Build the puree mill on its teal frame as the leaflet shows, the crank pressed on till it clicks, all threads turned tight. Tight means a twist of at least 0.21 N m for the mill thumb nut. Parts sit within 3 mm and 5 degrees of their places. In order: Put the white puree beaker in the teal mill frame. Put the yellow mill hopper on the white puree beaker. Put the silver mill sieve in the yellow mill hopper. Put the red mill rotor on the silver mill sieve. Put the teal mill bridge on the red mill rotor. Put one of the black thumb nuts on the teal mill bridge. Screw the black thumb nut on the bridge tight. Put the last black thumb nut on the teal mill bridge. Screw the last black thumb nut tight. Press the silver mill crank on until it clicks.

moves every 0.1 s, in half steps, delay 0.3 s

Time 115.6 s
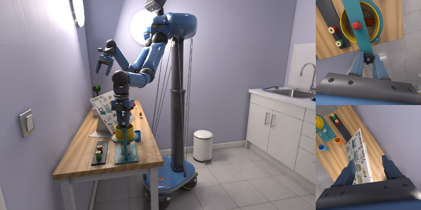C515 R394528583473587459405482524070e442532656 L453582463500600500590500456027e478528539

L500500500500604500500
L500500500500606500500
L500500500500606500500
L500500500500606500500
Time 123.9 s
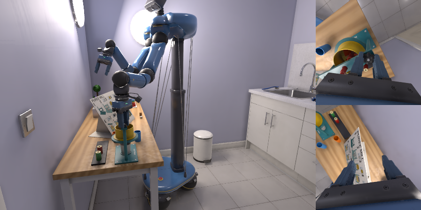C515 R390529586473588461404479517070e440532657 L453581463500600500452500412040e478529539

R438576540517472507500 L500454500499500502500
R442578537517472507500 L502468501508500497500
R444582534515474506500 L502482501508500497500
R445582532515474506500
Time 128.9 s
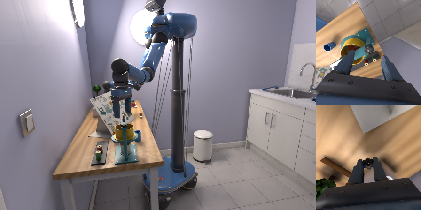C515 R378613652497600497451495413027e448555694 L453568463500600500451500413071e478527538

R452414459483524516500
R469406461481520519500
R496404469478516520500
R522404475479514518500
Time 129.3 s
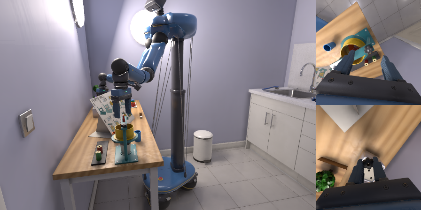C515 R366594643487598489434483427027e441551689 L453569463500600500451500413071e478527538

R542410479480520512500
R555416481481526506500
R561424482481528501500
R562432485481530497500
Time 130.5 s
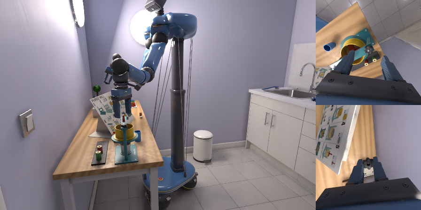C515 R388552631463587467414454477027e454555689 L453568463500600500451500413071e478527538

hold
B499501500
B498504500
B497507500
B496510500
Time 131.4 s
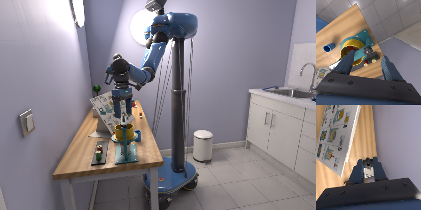C515 R390552628463587467414454477027e456555685 L455568461500600500451500413071e480527534

B490524500
B488526501
B488528501
B487530500
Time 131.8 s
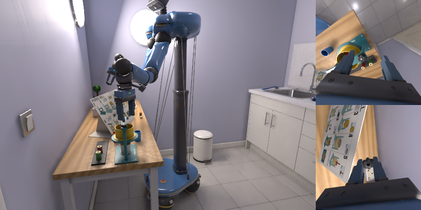C515 R395552620463587467414454477027e462555677 L461568453500600500451500413071e486527525

B486532500
B485534500
B485536501
B484538501
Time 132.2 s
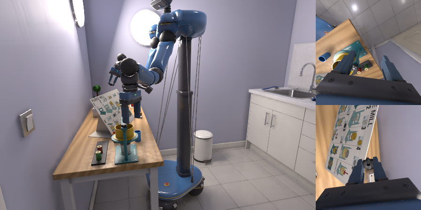C515 R405552607463587467414454477027e471555665 L470568439500600500451500413071e495527513

B483539500
B483540500
B483541501
B482541501
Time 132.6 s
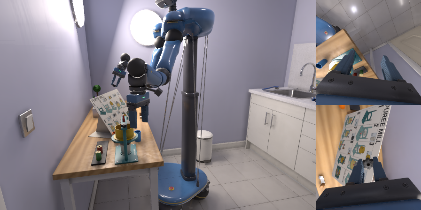C515 R414552594463587467414454477027e481555650 L480568426500600500452500412071e505527499

B481542500
B481542500
B482543501
B482543501
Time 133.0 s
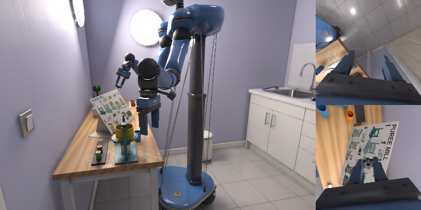C515 R425552577463587467414454477027e493555634 L491569410500600500452500412071e517527482

B482542500
B482542500
B482541501
B483540501
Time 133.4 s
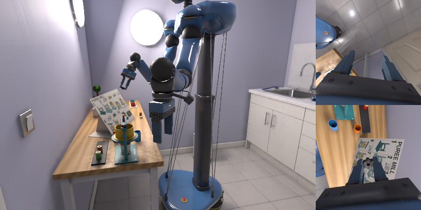C515 R437552560463587467414454477027e504555616 L504568393500600500452500412071e529527465

B483539500
B483539500
B484537500
B485535501
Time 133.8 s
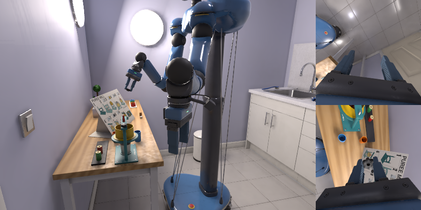C515 R449552543463587467414454476027e516555600 L516569376500600500452500412071e541527449

B486533501
B486532500
B487530500
B488527500
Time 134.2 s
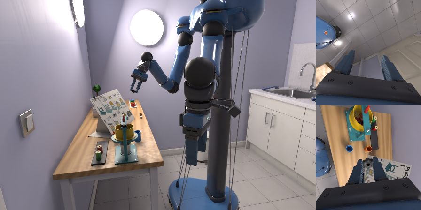C515 R459552528463587467414454476027e526555586 L526569361500600500452500412071e551527435

B490525500
B490523500
B491520501
B493517501
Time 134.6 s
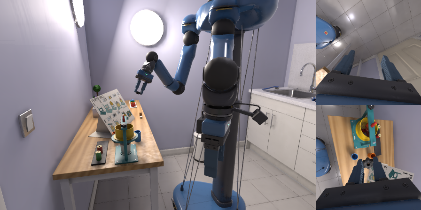C515 R468552516463587467414454476027e533555575 L535569349500600500452500412071e559527424

B494514500
B495512500
B496509500
B497506500
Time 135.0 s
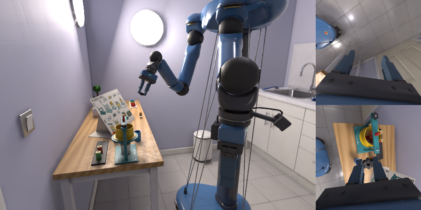C515 R473552509463587467414454476027e538555568 L540569342500600500452500412071e564527416

B498503500
hold
hold
hold
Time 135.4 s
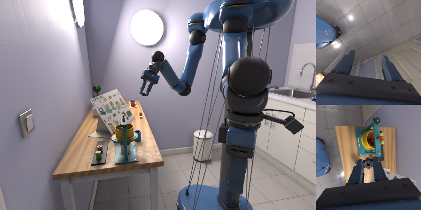C515 R475552506463587467414454476027e540555565 L542569339500600500452500412071e566527414

hold
hold
hold
R496494500503500499500
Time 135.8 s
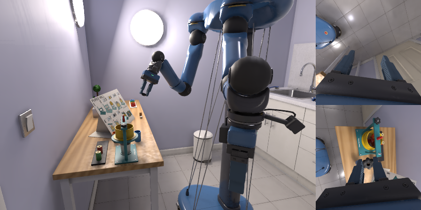C515 R475552507463587467414454476027e540555565 L542568340500600500452500412071e566527414

R488494501505500496500
R475514500509498491500
R462536498514498487500
R448550490518500480500
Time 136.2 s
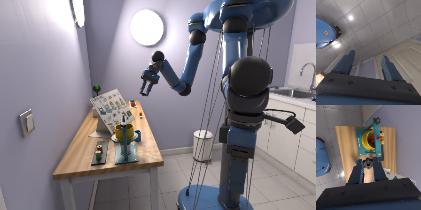C515 R474551506464588468414456475027e538554564 L542569339500600500452500412071e566527414

R438556485520502476500
R433554482520502476500
R433548482520502476500
R434542487521502477500
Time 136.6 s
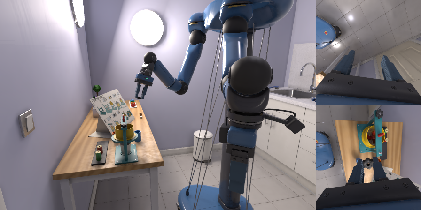C515 R463562504478595480409473470027e528549558 L542568339500600500452500412071e566527414

R442536494520500479500
R461532497515500485500
R480528498507500492500
R493516501502500496500
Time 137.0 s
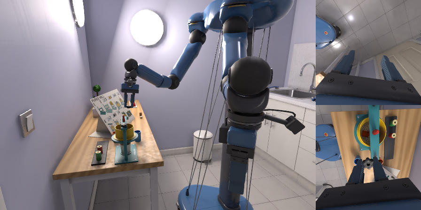C515 R450571501494600494405492469027e513535549 L542569339500600500452500412071e566527414

hold
hold
hold
R498514499
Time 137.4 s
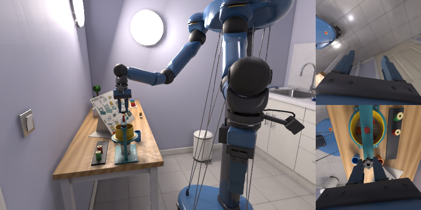C515 R446576501500600500405500468027e510531548 L542569339500600500452500412071e566527414

R498528499
R500526500501500503500
R502520501
R500510500500500500500
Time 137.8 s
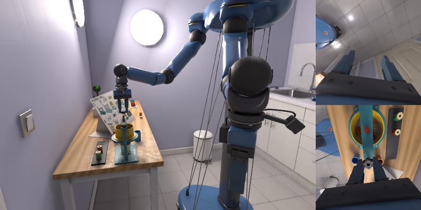C515 R446579501500600500405500468027e510531548 L542569339500600500452500412071e566527414

hold
hold
hold
R502502501500538500500
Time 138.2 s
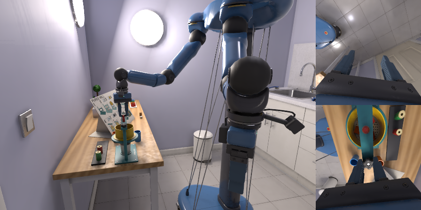C515 R446581501499600500405499468027e510532548 L542568339500600500452500412071e566527414

R502504501501578498500
R502504501499592497500
R502504501498592499500
R502504501500592500500
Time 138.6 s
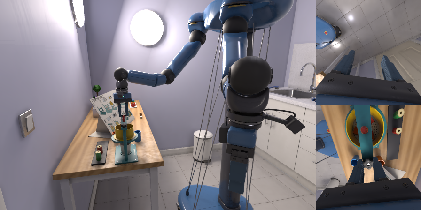C515 R446581501499600500400499496027e510531548 L542569339500600500452500412071e566527414

R502504501501588498500
R503502499501554498500
R503502499500518500500
hold
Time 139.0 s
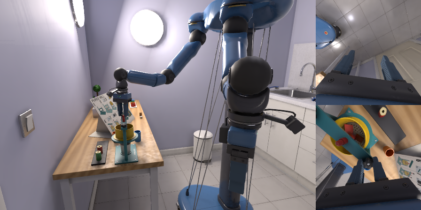C515 R446581501499600500416499554027e510531548 L542569339500600500452500412071e566527414

hold
R502502501500500500513
hold
hold
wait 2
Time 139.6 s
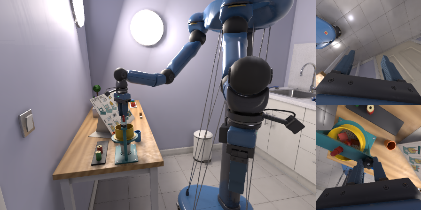C515 R446581501499600501425499567027e510531548 L542569339500600500452500412071e566527414

hold
R500500500500494500500
R500500500500456500500
R500498500500416500500
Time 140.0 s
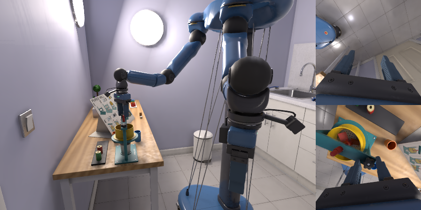C515 R446582501500600501425499567040e510532548 L542569339500600500452500412071e566527414

R500498500500398500500
R502500501500396500500
R502500501500396500500
R500500500501394498500
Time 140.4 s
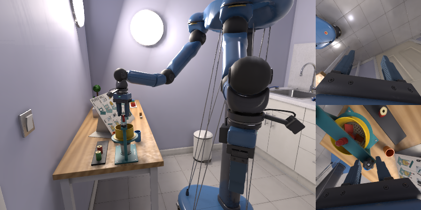C515 R446582501499600500400499510040e510532548 L542569339500600500452500412071e566527414

R500498500501394498500
R500498500498396499500
R500500500498396499500
R500500500500396500500
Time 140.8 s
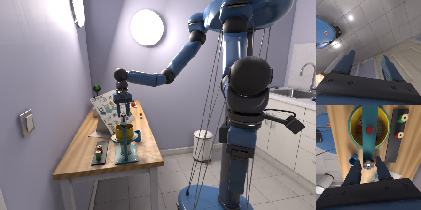C515 R446582501500600500424500435040e510531548 L542569339500600500452500412071e566527414

R500498500500394500500
R502498501500394500500
R502500501500396500500
R500500500500396500500
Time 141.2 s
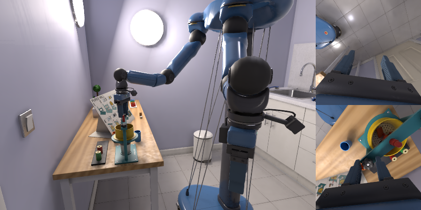C515 R446582501500600500495500400040e510531548 L542569339500600500452500412071e566527414

R500500500500394500500
R500500500500394500500
R502500501500394500500
R500498500500396500500
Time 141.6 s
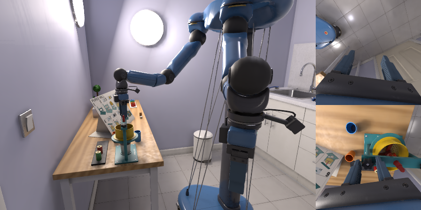C515 R446582501500600500560500420040e510531548 L542569339500600500452500412071e566527414

R500498500500396500500
R499498502500394500500
R501500503500394500500
R502500501500396500500
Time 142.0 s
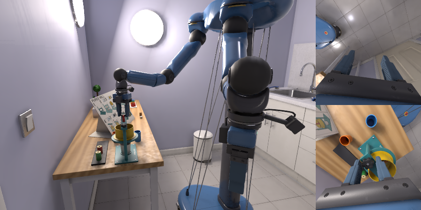C515 R446582501500600500599500488040e510531548 L542569339500600500452500412071e566527414

R500500500500396500500
R500500500500394500500
R500500500500394500500
R502498501500402500500
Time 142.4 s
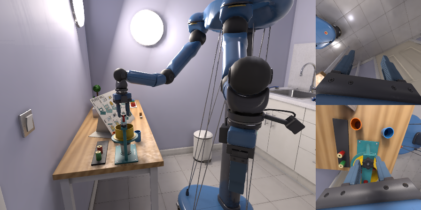C515 R446582501500600500571499571040e510531548 L542569339500600500452500412071e566527414

R500498500500440500500
hold
hold
R502500501500500500477
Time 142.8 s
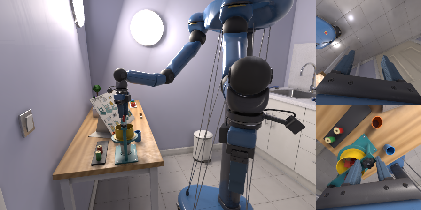C515 R446582501500600501521499598040e510531548 L542569339500600500452500412071e566527414

hold
hold
hold
hold
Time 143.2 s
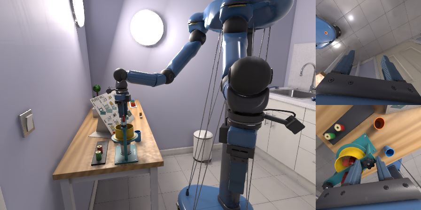C515 R446582501500600501521499598030e510531548 L542569339500600500452500412071e566527414

hold
R500498500498508499500
R500498500498546499500
R500498500500584500500
R500498500499600502500
